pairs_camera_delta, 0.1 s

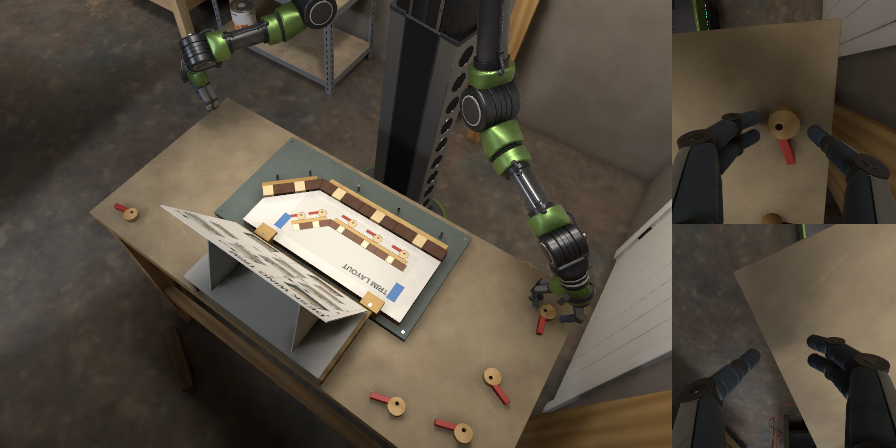R -408 -383 1431, 2 53 85, 62 66 -42, 51, tips 0 -35 145, 12 33 146, -12 33 146. L 524 206 1115, 1 53 85, 70 60 -38, 52, tips 0 35 145, 12 -34 146, -12 -34 146. Base. Camera 1094, -1 -53 -85

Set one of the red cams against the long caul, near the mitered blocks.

R: position x=-78 y=+47 z=-29 rotation rx=-0.4 ry=-16.2 rz=-25.0 grip=+1 thumb thumb_x=+0 thumb_y=+0 thumb_z=+0 index index_x=+0 index_y=+0 index_z=+0 middle middle_x=+0 middle_y=-1 middle_z=+0 | L: position x=+0 y=+9 z=+14 rotation rx=-0.2 ry=+0.1 rz=+0.0 grip=-10 thumb thumb_x=+0 thumb_y=-8 thumb_z=+0 index index_x=+0 index_y=+8 index_z=+0 middle middle_x=+0 middle_y=+8 middle_z=+0 | base forward=+0 left=+0 turn_left=+0.0
